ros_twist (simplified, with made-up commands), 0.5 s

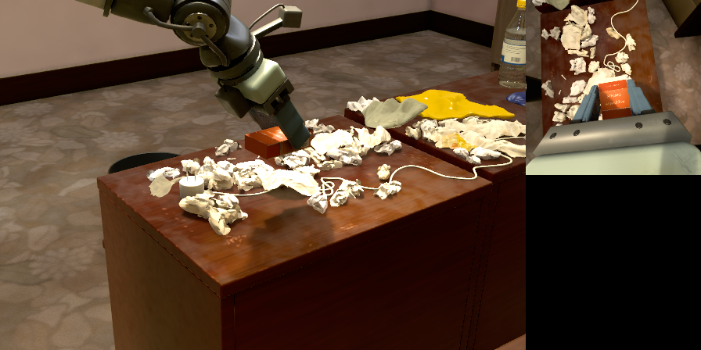R 171 -805 566, 31 -48 -82, -83 -56 2, 48. Camera -736 -714 927, 90 -6 -43, -7 -100 0

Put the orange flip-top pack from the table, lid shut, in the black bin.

twist: {linear: {x: 0.226, y: 0.093, z: 0.009}, angular: {x: 0.01, y: 0.06, z: 0.16}}
gripper: {position: 0.047}
